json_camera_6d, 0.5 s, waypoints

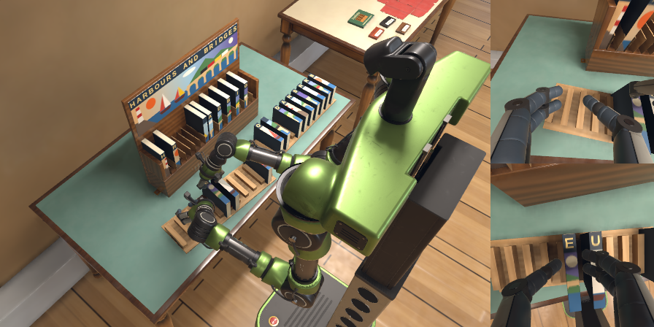R -137 71 1609, -9 41 91, 72 -60 35, 30, tips 0 -24 145, 12 23 146, -12 23 146. L -211 165 1488, -55 6 83, 63 -62 47, 30, tips 0 25 146, 12 -23 147, -12 -23 147. Base. Camera 1480, 0 -60 -80
{"right": {"position": [-0.137, 0.071, 1.609], "rotation": [-0.692, -0.681, 0.238, 0.715, -0.605, 0.350], "gripper": 0.030, "thumb": [0.000, -0.024, 0.145], "index": [0.012, 0.023, 0.146], "middle": [-0.012, 0.023, 0.146]}, "left": {"position": [-0.211, 0.165, 1.488], "rotation": [-0.548, -0.779, -0.305, 0.628, -0.624, 0.466], "gripper": 0.030, "thumb": [0.000, 0.025, 0.146], "index": [0.012, -0.023, 0.147], "middle": [-0.012, -0.023, 0.147]}, "base": [0.000, 0.000, 0.000]}

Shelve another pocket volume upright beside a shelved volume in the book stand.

{"right": {"position": [-0.142, 0.090, 1.639], "rotation": [-0.692, -0.575, 0.436, 0.719, -0.601, 0.348], "gripper": 0.025, "thumb": [0.000, -0.020, 0.145], "index": [0.012, 0.019, 0.146], "middle": [-0.012, 0.020, 0.146]}, "left": {"position": [-0.211, 0.165, 1.488], "rotation": [-0.548, -0.779, -0.305, 0.628, -0.624, 0.465], "gripper": 0.030, "thumb": [0.000, 0.025, 0.146], "index": [0.012, -0.023, 0.147], "middle": [-0.012, -0.022, 0.146]}, "base": [0.000, 0.000, 0.000]}
